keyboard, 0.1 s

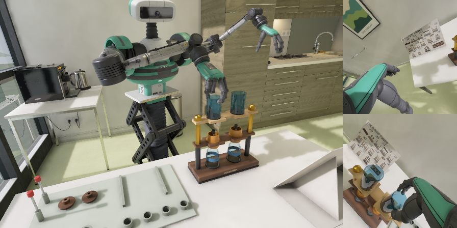R 153 229 698, -1 100 -1, 54 0 -84, 52, tips 15 12 124, 24 79 126, 6 79 125, -10 43 56, -22 42 51. L 520 104 1096, 0 100 0, -61 0 79, 96, tips 15 12 123, 21 -106 124, 4 -106 125, -13 -107 122, -28 -104 102. Base. Camera 1309, -2 38 92, 100 5 0

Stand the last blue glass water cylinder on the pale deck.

R> z5 thumb 0 -1 0 index 0 1 0 middle 0 1 0
